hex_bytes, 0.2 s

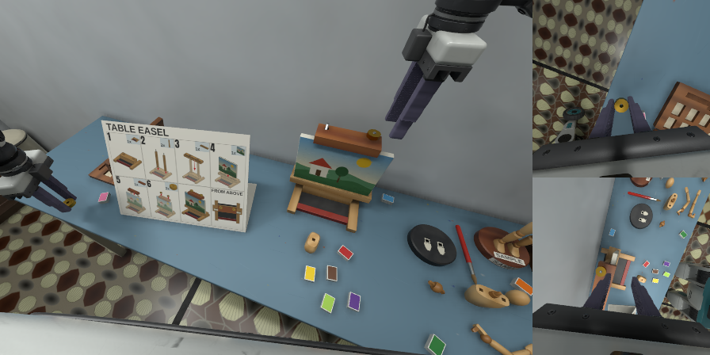R 265 258 352, 0 100 0, -22 0 -98, 47. L -618 546 341, 0 100 0, -18 0 98, 31. Base. Camera 608, 0 78 63, 100 0 0

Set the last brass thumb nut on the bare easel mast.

800800800800800800A128027FE7E8800800800FF2800800800
